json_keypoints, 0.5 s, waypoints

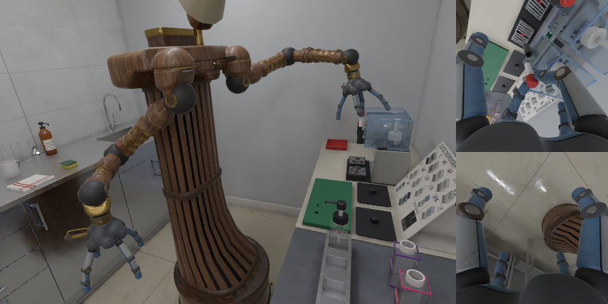R 2 -616 57, 0 0 -100, 0 100 0, 195, tips 0 -110 179, 109 0 179, 0 109 179, -109 0 179. L 675 445 364, 27 -5 -96, 13 99 -1, 20, tips 0 19 178, 115 0 177, 0 -20 177, -115 0 177. Base. Camera 726 -983 695, -49 80 -36, 87 49 -9
{"right": {"points": [2.6, -616.0, 177.1, 2.4, -723.6, 57.0, 2.5, -508.2, 57.2], "thumb": [0.0, -109.6, 178.9], "index": [109.4, 0.0, 179.0], "middle": [0.0, 109.4, 179.0], "ring": [-109.4, 0.0, 179.0]}, "left": {"points": [642.3, 450.2, 479.4, 677.5, 464.4, 363.9, 672.2, 425.2, 364.2], "thumb": [0.0, 19.4, 177.8], "index": [115.5, 0.1, 177.3], "middle": [-0.3, -19.7, 177.5], "ring": [-115.1, 0.0, 176.7]}, "base": [0.0, 0.0, 0.000]}

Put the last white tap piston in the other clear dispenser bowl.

{"right": {"points": [3.4, -616.6, 176.7, 3.3, -724.2, 56.5, 3.3, -508.8, 56.8]}, "left": {"points": [644.3, 465.5, 448.7, 678.5, 473.6, 333.4, 676.0, 449.6, 333.4], "thumb": [0.0, 4.5, 169.3], "index": [115.4, 0.1, 177.4], "middle": [-0.4, 1.7, 165.0], "ring": [-115.2, 0.0, 176.6]}, "base": [0.3, 0.4, 0.000]}
